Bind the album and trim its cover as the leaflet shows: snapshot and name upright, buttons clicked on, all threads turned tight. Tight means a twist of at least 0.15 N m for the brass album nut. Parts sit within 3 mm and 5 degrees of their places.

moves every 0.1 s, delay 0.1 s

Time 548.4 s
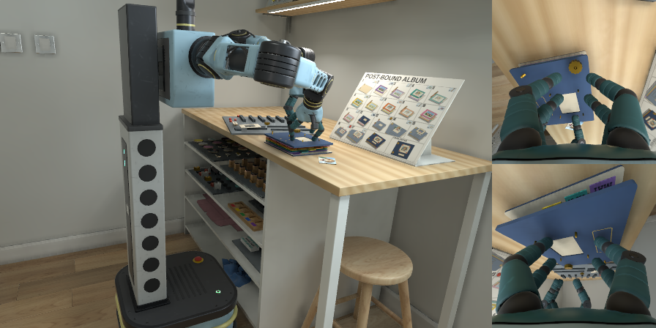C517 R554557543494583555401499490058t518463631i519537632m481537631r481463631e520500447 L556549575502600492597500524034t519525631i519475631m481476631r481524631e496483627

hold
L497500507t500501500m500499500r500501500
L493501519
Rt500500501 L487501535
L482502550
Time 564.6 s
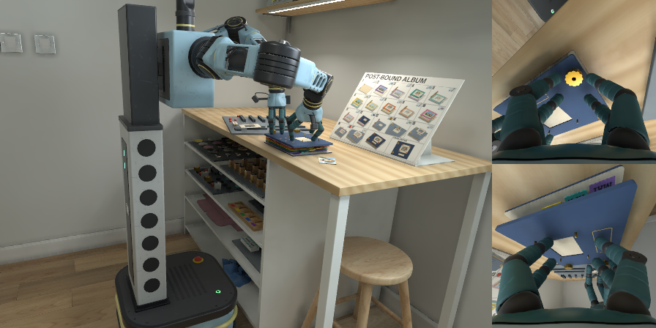C517 R554558543494583555401499490058t518463631i519537631m481537631r481463631e520500447 L535559567508600498517500599033t518524631i519475631m481475631r481524631e493472627

hold
Rt501500500 Lt500496500i500505500m500506500r500496500
hold
Lt500496500i500505500m500506500r500496500
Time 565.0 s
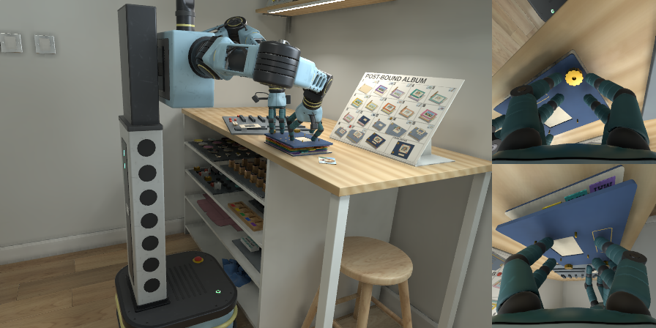C517 R554557543494583556401500490057t518463632i519537631m481537631r481463631e520500447 L535559567508600498517500599027t518522631i519478631m481479631r481522631e493472626

Lt500496501i500505500m500504500r500496501
Lt500498499i500505498m500505498r500496499
Rt501499499 Lt500490496i500516494m500517493r500484494
L499500500500503500500t500484493i500526488m500525488r500476489
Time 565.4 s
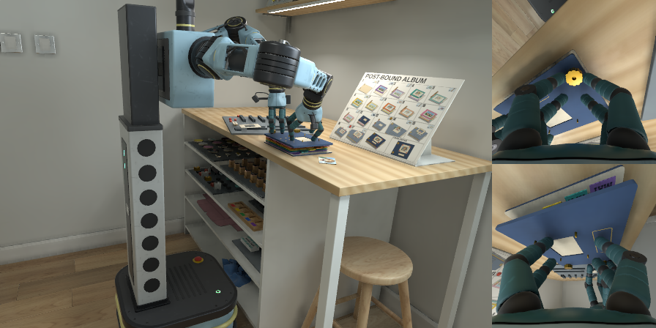C517 R554557543494583556401500490057t518463631i519537631m481537631r481463631e520500447 L535559567508600498517500599021t518519631i519481631m481484630r481518631e493472626

Ri500499500 L498500497500522500500
L497499494500544500500i500524489m500512494r500488494
L495499492500562500500t500487495i500521491m500509496r500491496
L493500492500570500500t500488496i500519492m500507497r500493497
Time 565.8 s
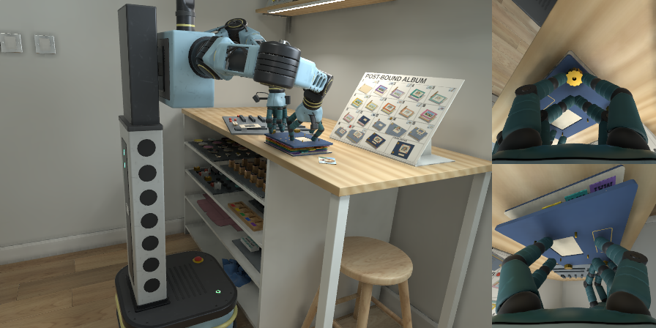C517 R554558544494583556401500490058t519463630i519537631m481537631r481463631e520500447 L535559566507600496544500590018t518518630i519483630m481496626r481507627e493473627

Rt500500501 L491499494500573500500t500489497i500518493m500506498r500494498
L490499495499573500500i500517494m500505498r500495498
Ri500499501 L489500497499574500500t500490497i500516494m500504498
L489500499499574500500t500491497i500514495m500503499r500497499
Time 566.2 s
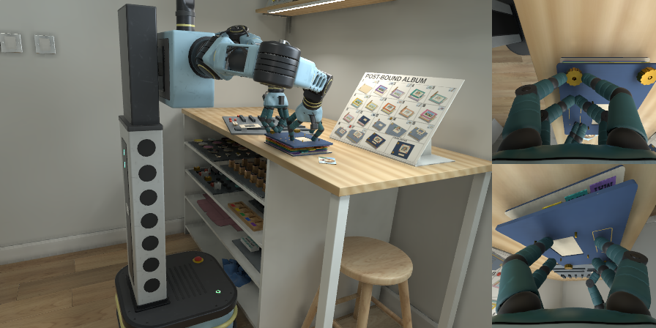C517 R554558543494583556401500490058t519463631i519537631m481537631r481463631e520500447 L532559564501600492598500522019t518518630i519483631m481495627r481508627e495480631

L489500502499574500500t500493498i500512496m500501500r500499500
L489500503499574500500t500494498i500511496m500499500r500501500
L490500505500574500500i500510497m500498501r500501501
L491500507500574500500t500495499i500509497m500498501r500502501e501507501
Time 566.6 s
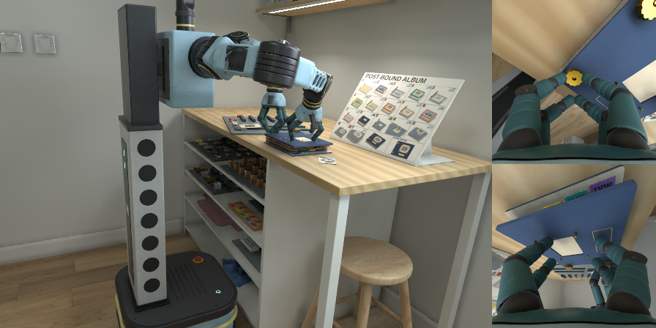C517 R554557543494583556401500490058t519463631i519537631m481537631r481463631e520500447 L529559564496600493588500452020t519518630i519482631m481494627r481509628e495484633

L493500509500574500500m500498501
L495500510499574500500i500508497
L497500511499574500500t500496499m500498501r500502501
L499500511499574500500i500507498m500498501
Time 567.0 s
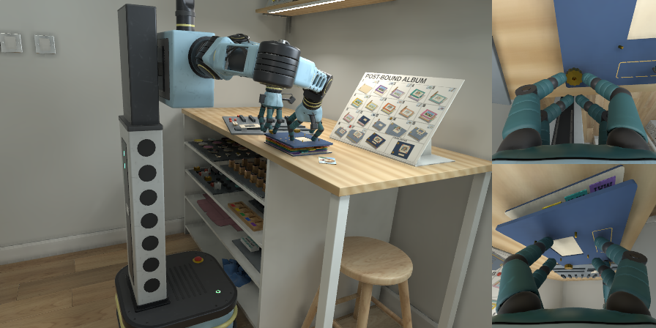C517 R554557543494583556401500490058t519463631i519537631m481537631r481463631e520500447 L527559567492600499515500401020t519518631i519482631m481492628r481510629e495487633

L501500511500574500500t500497499i500506498m500498501r500503501
L503500510500574500500m500498500
L505500509500574500500t500497499m500498500r500502500
L507500508500574500500m500499500
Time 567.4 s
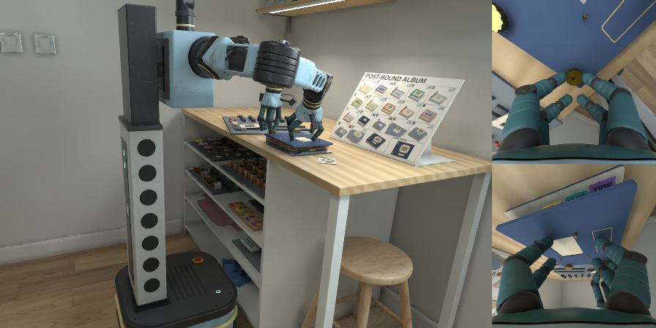C517 R554557543494583556401500490058t519463631i519537631m481537631r481463631e520500447 L527559571493600505438500421021t519518631i519482631m481490629r481513630e495489634

L509500506500574500500t500496499i500508498m500501500r500499499
L510500504500574500500t500494499i500511497m500504499r500496499e500498499
L510500502500574500500t500493498i500512496m500505498r500495498e500500500
L510500500500574500500e500500500
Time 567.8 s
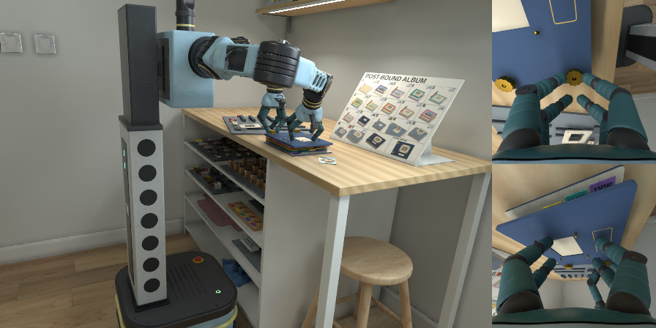C517 R554557543494583555401500490058t519463631i519537631m481537631r481463631e520500447 L530559572498600508402500481020t519518631i519482631m481491629r481511629e495490634

Rt499500500 L510500498500574500500t500495498i500508497m500500499r500499500
L509500496500570500500t500496499i500507498m500497501r500503501
L506500497500551500500t500497499i500506498m500496502r500504502
L503500498500529500500
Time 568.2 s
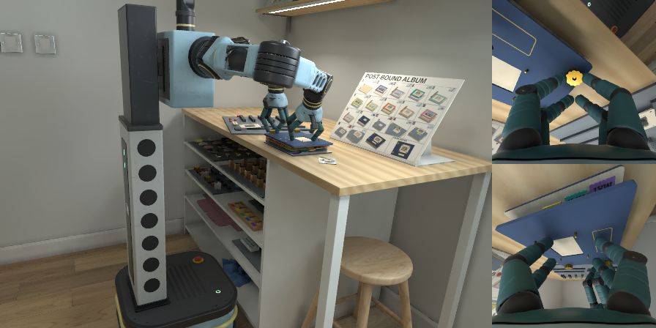C517 R554558543494583555401499490058t518463631i519537631m481537631r481463631e520500447 L534559571505600507421500562020t519519631i519482631m481491628r481511629e496490634

Rt501500500i500500501 Lt500496499
hold
hold
hold
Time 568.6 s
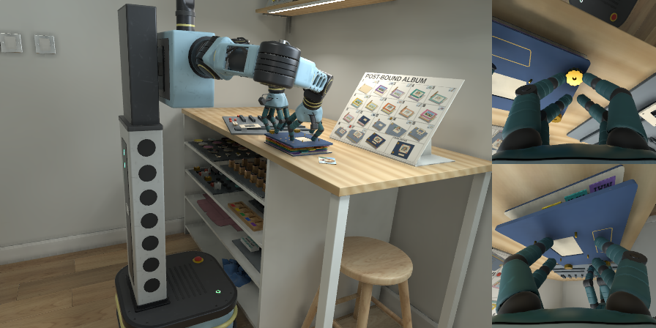C517 R554558544494583556401499490058t518463631i519537631m481537631r481463631e520500447 L534559571506600506428500570020t519519631i519482631m481490629r481513630e496490634

L497499502500478500500t500497499i500505499
L494498504500455500500t500499500i500502500
L491498504500437500500t500501500i500499500m500499500r500501500
Rt501499500 L489498503501430500500t500503500i500497500m500497500r500503500
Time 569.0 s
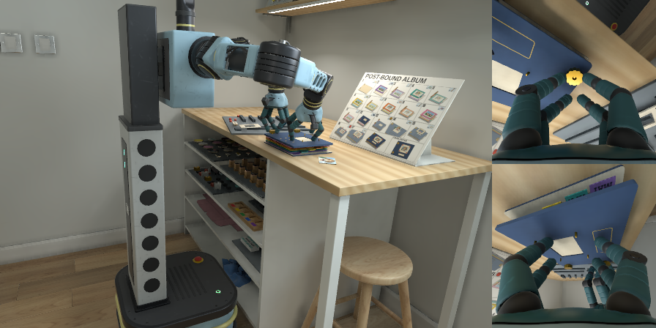C517 R554558544494583556401499489058t518463631i519537631m481537631r481463631e520500447 L533559572504600507412500547022t519519631i519482631m481490629r481513630e496490634

L488499501501427500500t500505500i500495500m500494500r500506500
L489500499501426500500t500505500i500494500m500489501r500509501
L489500497500426500500t500502500i500496500m500489501r500508501
L490500496500426500500m500492501r500506501e500496499
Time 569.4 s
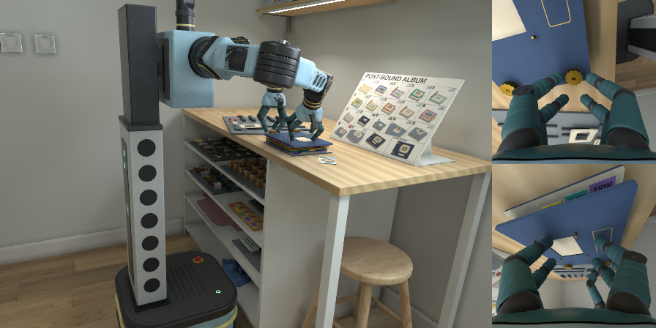C517 R554557544494583556401500489058t519463631i519537631m481537631r481463631e520500447 L529558572496600508408500460033t519525631i519476631m481480630r481521630e496490634

L491500494500426500500
L493500492501426500500
L495500491501426500500m500498501
L497500489500426500500r500501500
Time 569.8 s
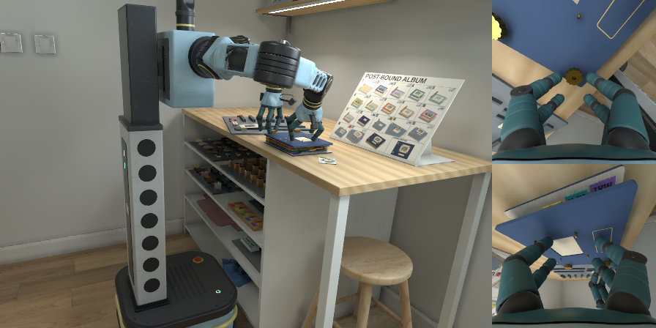C517 R554557544494583556401500489058t519463631i519537631m481537631r481463631e520500447 L527558569492600503467500406033t519524631i519475631m481476631r481524631e495488633

L499499489500426500500
L501499490500426500500
L503500491500426500500
Rt500500501 L505500491500426500500e499489497
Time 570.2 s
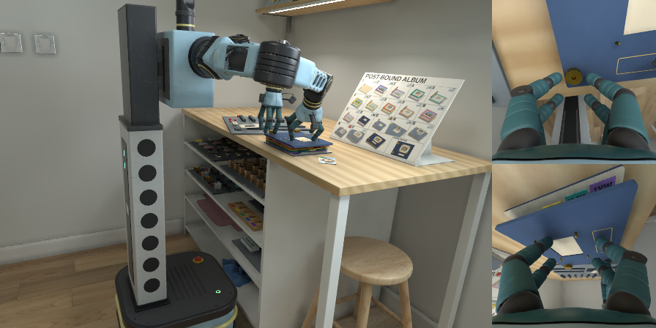C517 R554557544494583556401500489058t519463631i519537631m481537631r481463631e520500447 L527558566492600496546500411033t519524631i519475631m481475631r481524631e495487633

L507500493500426500500
L509500494500426500500
L510500496500426500500
L510500498500426500500
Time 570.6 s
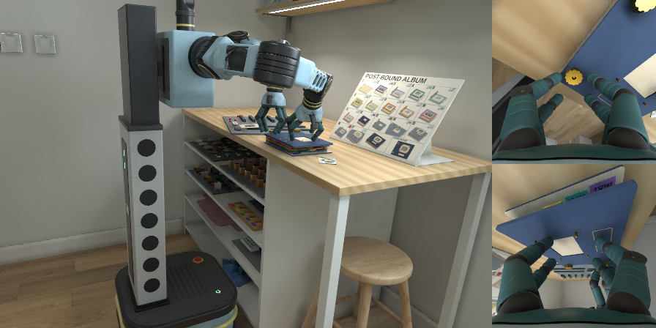C517 R554557543494583556401500490058t518463632i519537631m481537631r481463631e520500447 L530558564498600492596500473033t519524631i519475631m481475631r481524631e495483632

L510499501500426500500
L510500503500426500500
Rt501499500 L509499505500426500500
L508500507500426500500
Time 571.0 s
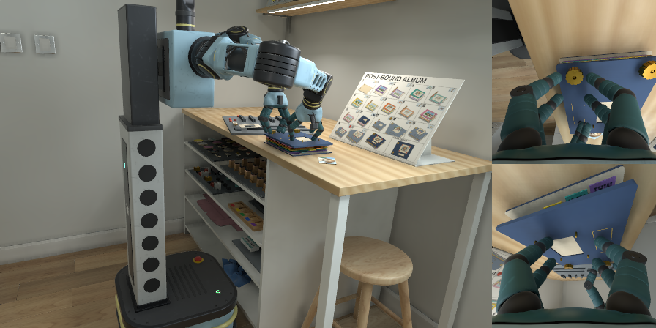C517 R554557543494583556401500490058t518463632i519537631m481537631r481463631e520500447 L533558564504600493585500552033t519524631i519475631m481475631r481524631e494478630

Rt501499499 L506501508500426500500
L505502509500430500500
L503501507501449500500
L501500505500471500500
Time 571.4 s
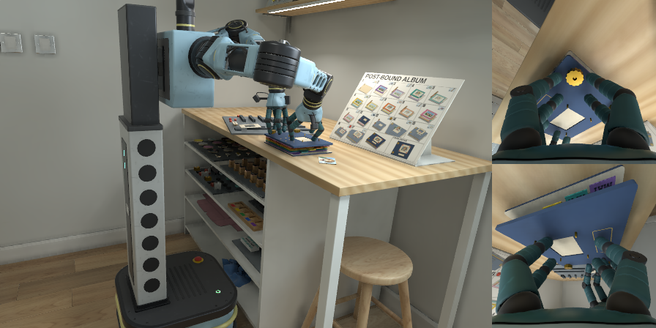C517 R554557543494583556401500490058t519463631i519537631m481537631r481463631e520500447 L535559566508600497533500594033t519524631i519475631m481475631r481524631e494474628

hold
hold
Rt500500501
L500500500
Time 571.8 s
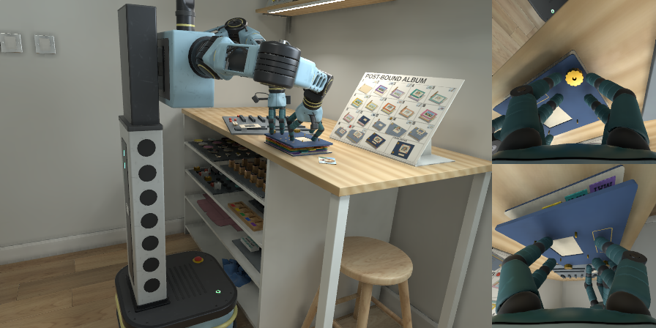C517 R554557543494583556401500490058t519463631i519537631m481537631r481463631e520500447 L535559567508600498516500599033t519524631i519475631m481475631r481524631e493473627

Lt500495500i500506500m500506500r500495500
hold
Lt500495500i500506500m500506500
Lt500499500i500502500m500502500r500499500
Lt500495498i500508497m500508497r500493498
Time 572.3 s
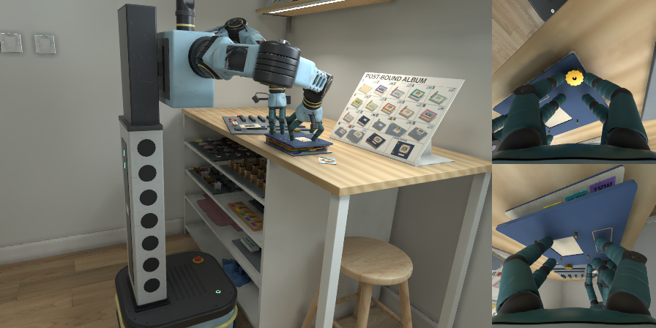C517 R554557543494583556401500490058t519463631i519537631m481537631r481463631e520500447 L536559567508600498516500599023t519520631i519480631m481480631r481520631e493473627

Rt499500500 Lt500489495i500517493m500516493r500484494
L499500500500504500500t500485494i500522490m500521491r500479491
L498499497500523499500m500515493r500485493
L496499494500544499500t500486495i500521491m500509496r500491496
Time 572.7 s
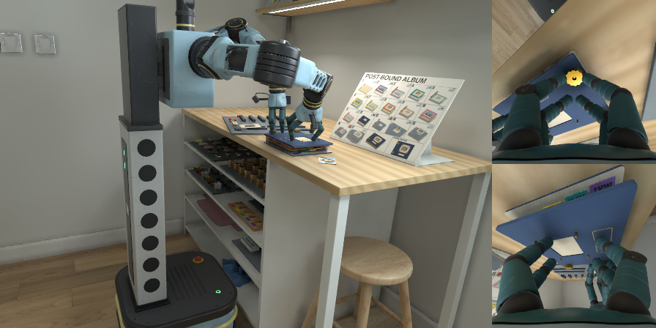C517 R554557543494583555401499490058t518463631i519537631m481537631r481463631e520500447 L536559567508600498519500598019t519518630i519483630m481495626r481507626e493473627

L494499492500561500500t500487496i500520492m500506498r500493498
Rt501500500 L493499492500569500500t500488496i500518493m500505498r500495498
L491499493500573500500m500504498
L490499495500574500500t500489497i500516494m500503499r500497499e502514507
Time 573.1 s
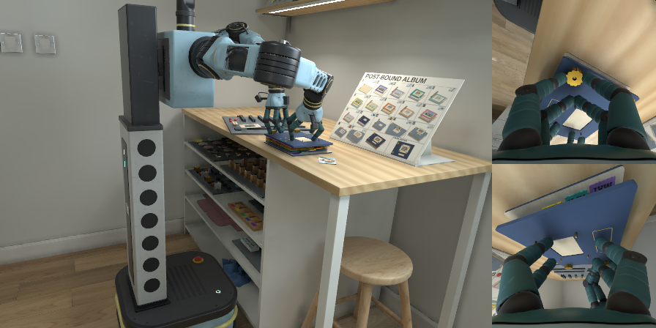C517 R554558543494583556401499490058t518463631i519537631m481537631r481463631e520500447 L534559565506600494574500567019t519518630i519483631m481494627r481507627e494478630

L489499497500574500500t500490497i500514495m500502499r500498499
L489499499500574500500t500491498m500501500r500499500
L489500501500574500500t500492498i500512496m500499500r500501500
L489500503500574500500t500493498i500511497m500498501r500502501
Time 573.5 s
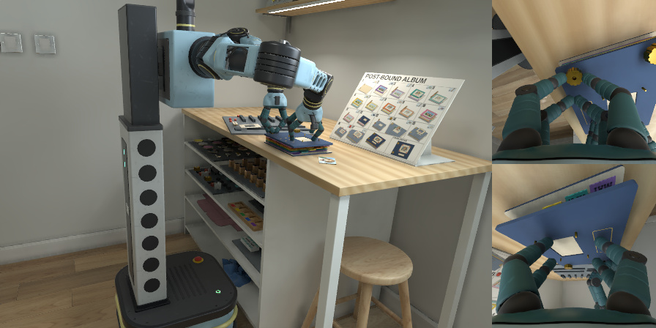C517 R554557544494583556401499489058t518463631i519537631m481537631r481463631e520500447 L530559563499600492600500491020t519518631i519482631m481494627r481507627e495483632

L490500506500574500500t500495498i500509497m500497501r500503501
L491500508500574500500t500496499i500507498m500496502r500504502
L493500509500574501500t500497499i500507498m500496502r500505502
Rt501501500 L495500510500574501500
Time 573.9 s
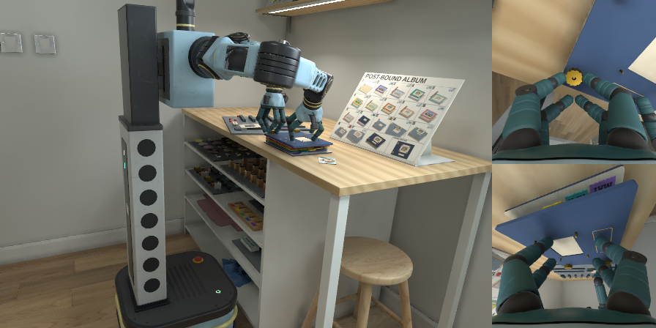C517 R554557544494583556401500489058t518463631i519537631m481537631r481463631e520500447 L527559565494600495562500421020t519518631i519482631m481490628r481511629e495487633

L497500511500575501500t500496499
L499500511500575500500r500501500
L502500511500574500500e500503501
L504500510500574500500e500501500
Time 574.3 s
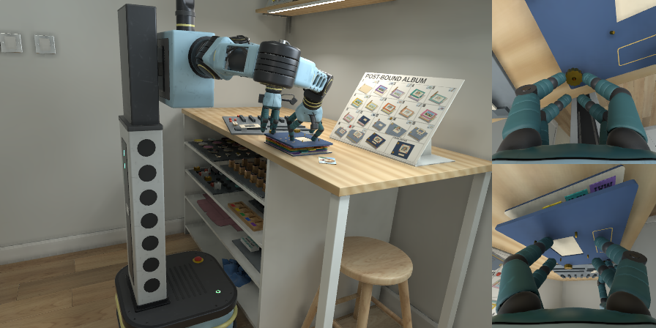C517 R554557544494583556401500489058t519463631i519537631m481537631r481463631e520500447 L526559569492600502484501401021t519519631i519482631m481488629r481513630e495489634

Ri500501500 L506500509500574501500e500499499
Ri500501500 L507500508500574501500e500501500
Ri500501500 L509499506500574500500
Ri500500501 L510500504500574500500
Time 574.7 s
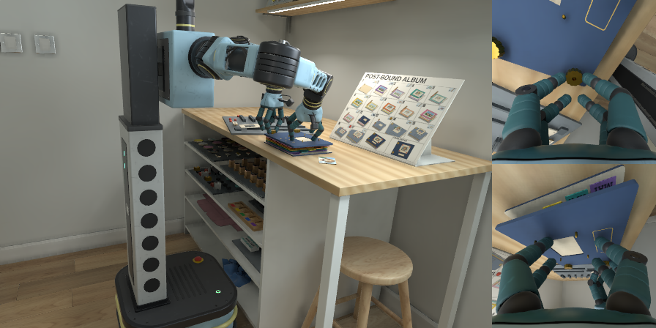C517 R554557544494583556401500489058t519463631i519537631m481537631r481463631e520500447 L528559571495600507423500436021t519519631i519482631m481488629r481514629e496489633

L510500502500574500500
Ri500499501 L510500500500574500500
L510500498500574500500
L509500496500571500500
